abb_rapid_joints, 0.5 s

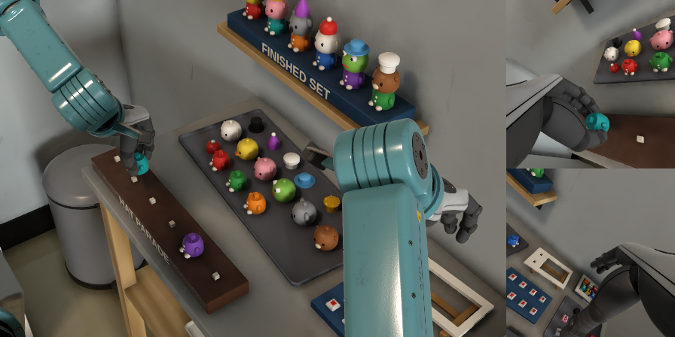R joints 95 54 -58 108 65 -91 46, 570 -273 250, 0 0 -100, 100 0 0, 96, tips 15 -12 123, 21 106 124, 4 106 125. L joints 111 46 -112 133 55 -98 131, 457 233 82, 1 0 -100, -74 -67 0, 26, tips 15 -26 124, 24 -67 126, 7 -67 125. Torso joints 214. Base. Camera 120 -591 832, 43 61 -66, 82 -57 0
T_ROB_R: MoveAbsJ [95.1,54.3,-58.4,107.5,65.3,-91.2,46.0], vmax, fine, tool0;
T_ROB_R: g_MoveTo 96.0;
T_ROB_R: Set_thumb [15.0,-12.0,123.1];
T_ROB_R: Set_index [21.2,105.6,124.3];
T_ROB_R: Set_middle [4.0,106.3,125.3];
T_ROB_L: MoveAbsJ [110.8,46.2,-111.8,132.9,54.9,-98.4,130.5], vmax, fine, tool0;
T_ROB_L: g_MoveTo 26.2;
T_ROB_L: Set_thumb [15.2,-26.0,124.2];
T_ROB_L: Set_index [23.9,-67.2,125.6];
T_ROB_L: Set_middle [6.7,-67.2,125.2];
Set_torso [213.7];
Set_base [0.0,0.0,0.0];

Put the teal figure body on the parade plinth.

T_ROB_R: MoveAbsJ [95.1,54.3,-58.4,107.5,65.2,-91.3,46.0], vmax, fine, tool0;
T_ROB_L: MoveAbsJ [110.9,49.4,-112.8,134.5,53.5,-97.9,129.3], vmax, fine, tool0;
T_ROB_L: g_MoveTo 11.7;
T_ROB_L: Set_thumb [15.9,-37.8,120.8];
T_ROB_L: Set_index [23.0,-61.2,124.3];
T_ROB_L: Set_middle [6.4,-61.7,123.1];
